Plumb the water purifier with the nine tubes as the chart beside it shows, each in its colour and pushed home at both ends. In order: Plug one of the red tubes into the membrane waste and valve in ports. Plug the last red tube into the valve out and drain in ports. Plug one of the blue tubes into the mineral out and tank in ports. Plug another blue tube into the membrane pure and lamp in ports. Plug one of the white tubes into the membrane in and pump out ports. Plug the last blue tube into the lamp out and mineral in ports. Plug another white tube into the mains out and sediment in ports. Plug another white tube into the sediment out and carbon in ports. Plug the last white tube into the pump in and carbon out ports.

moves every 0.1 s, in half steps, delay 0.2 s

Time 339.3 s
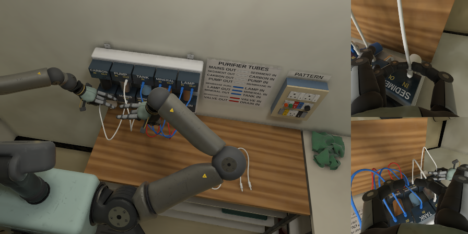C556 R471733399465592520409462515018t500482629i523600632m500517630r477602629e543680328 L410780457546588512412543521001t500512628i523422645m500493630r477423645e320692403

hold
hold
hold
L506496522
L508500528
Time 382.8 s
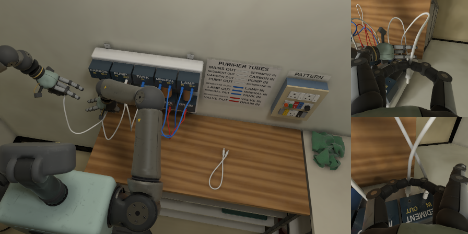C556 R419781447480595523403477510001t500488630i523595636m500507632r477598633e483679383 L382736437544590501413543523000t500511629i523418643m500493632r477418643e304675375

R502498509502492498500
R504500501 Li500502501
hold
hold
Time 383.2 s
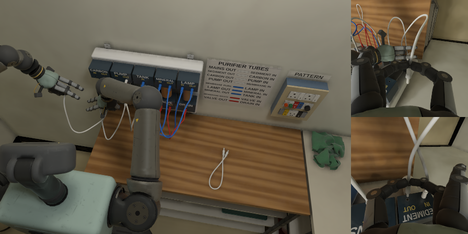C556 R419782450480595522402479503001t500488630i523595636m500507632r477598633e481679383 L382736437544590501413543523000t500511629i523421645m500493632r477421645e304675375

hold
hold
R502492498
R504488501
R505492507
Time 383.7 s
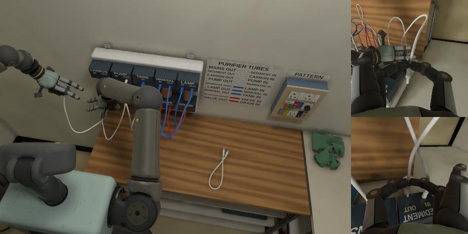C556 R419782450480595523402479503001t500488630i523595636m500507632r477598633e481679383 L382736437544590501413543523000t500511629i523422645m500493632r477421645e304675375

R504498509
R504502509
R504502509
R504494509e501516506
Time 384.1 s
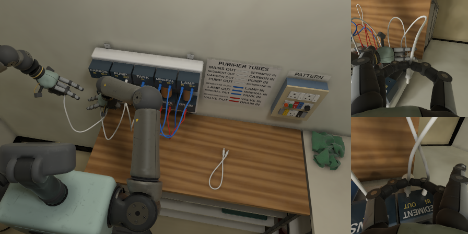C556 R420780451480595523402479503001t500488630i523595636m500507632r477598633e481679383 L382736437544590501413543523000t500511629i523422645m500493632r477421645e304675375

R507486508502498500500e507514506
R508484510
R508488512
R507492514t500505497m500492495
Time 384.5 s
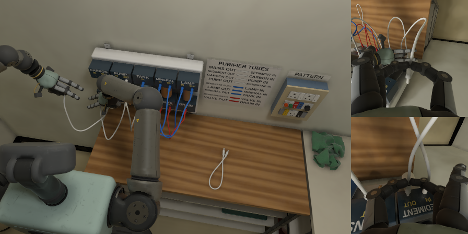C556 R420780453480595522402479503001t500488630i523595636m500507632r477598633e482681384 L382736437544590501413543523000t500511629i523422645m500493632r477421645e304675375

R505494513m500491495
Rt500506496m500491494
Rt500507496m500490494
Rm500489493r500499500
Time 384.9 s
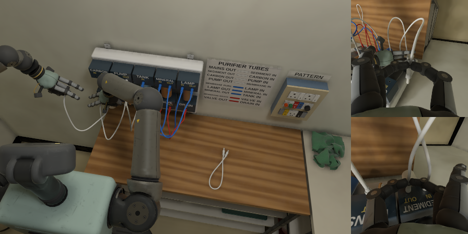C556 R421779455480595522402479502001t500488630i523595636m500507632r477598633e481682384 L382736437544590501413543523000t500511629i523422645m500493632r477421645e304675375

Rt500508495i500502498m500488493
Rm500488492r500499500
R506496511t500509495m500487492r500496503
R505500517
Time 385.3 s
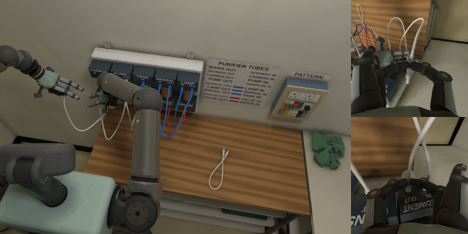C556 R421779455480595522402479502001t500488630i523595636m500507632r477596634e481682384 L382736437544590501413543523000t500511629i523422645m500493632r477421645e304675375

R505502524t500510494i500503497m500486491r500496503
R506500528m500485490
R508496530
R508494530t500510493i500504497m500483489r500498501
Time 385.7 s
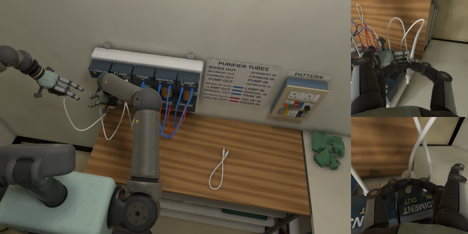C556 R420780455480596522402479502001t500489629i523593637m500507631r477593637e481683384 L382736436544590502413543523000t500511629i523422645m500493632r477421645e304675375

R510490531
R513484533t500511493i500503498m500482488r500498501
R513482535
R513484537t500512492m500481487r500498501
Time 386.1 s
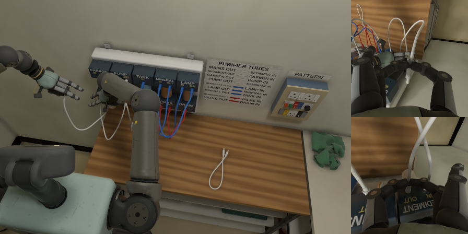C556 R421779456480596521402479502001t500488629i523593637m500507631r477591638e479684384 L382736436544590502413543523000t500511629i523422645m500493632r477421645e305675376

R511486533
R507492514t500513491m500480486r500498501
R502496492t500514491i500499500m500479485r500499501
R501498488
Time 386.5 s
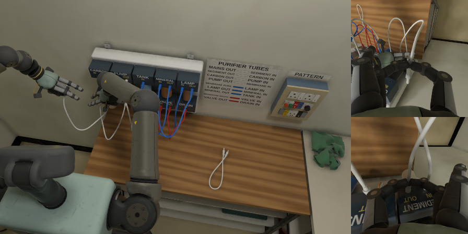C556 R421779456480596521402479502000t500488629i523595636m500507631r477589639e479684384 L382736436544590502413543523000t500511629i523422645m500493632r477421645e305675376

Rt500515490i500499501m500478484r500498501
Ri500495503m500477483r500498502
hold
Rt500516488i500497502m500476481r500498501
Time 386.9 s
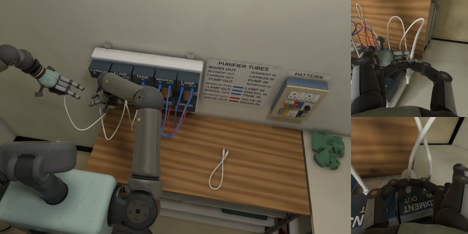C556 R421779456480595523402479503000t500489629i523594636m500507631r477587640e482682384 L382736438544590501413543523000t500511629i523422645m500493632r477421645e304675376

Ri500496502m500475480
R503498496
Rt500517487m500474479r500499501
Rt500518487i500497502m500473478r500498501
